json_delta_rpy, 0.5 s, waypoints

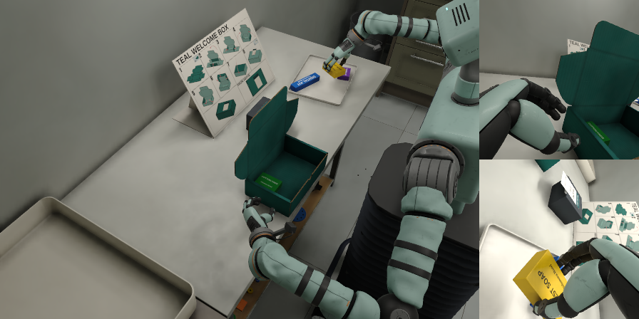R 479 -351 951, 24 -14 -96, 49 87 0, 49, tips 13 8 105, 18 69 106, 3 69 106. L 393 368 966, 3 -89 -46, -98 6 -18, 31, tips 13 -17 105, 17 -61 105, 3 -61 105. Base. Camera 112 965 1860, 35 -58 -73, -86 -51 0

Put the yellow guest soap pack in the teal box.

{"right": {"position": {"x": -36.2, "y": 166.9, "z": 14.1}, "rotation": {"roll": 0.1, "pitch": 0.2, "yaw": 7.9}, "grip": 0.42, "thumb": {"thumb_x": -0.1, "thumb_y": 4.2, "thumb_z": 0.0}, "index": {"index_x": -0.1, "index_y": -1.4, "index_z": 0.0}, "middle": {"middle_x": 0.0, "middle_y": -1.3, "middle_z": -0.3}}, "left": {"position": {"x": 0.2, "y": 0.3, "z": -0.2}, "thumb": {"thumb_x": 0.2, "thumb_y": 0.0, "thumb_z": 0.0}, "index": {"index_x": 0.1, "index_y": 0.4, "index_z": 0.0}, "middle": {"middle_x": 0.0, "middle_y": 0.2, "middle_z": -0.1}}, "base": {"forward": 0.1, "left": -0.1, "turn_left": 0.0}}
